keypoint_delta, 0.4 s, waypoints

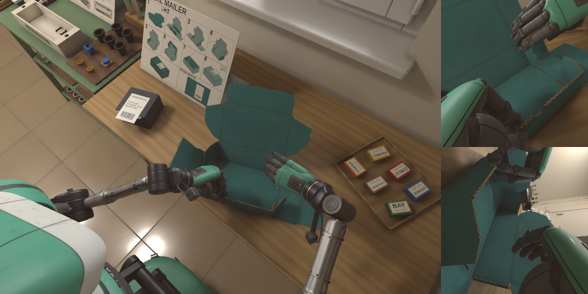R 113 790 373, 7 73 68, -93 -21 32, 80, tips 15 -4 125, 21 90 125, 4 92 125, -13 94 122, -28 95 107. L -69 815 318, 34 90 -28, -64 1 -77, 0, tips 16 -33 124, 21 -47 125, 5 -43 122, -12 -44 120, -28 -49 109. Base. Camera 870, -8 86 51, 100 9 0

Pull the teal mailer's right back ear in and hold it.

R500529500497500501505502498t500496499i500490500m500490500r500492500l500491502 L501502500498501500498501499t495473489i498521489m500502499r500501499l500500500 B500500500
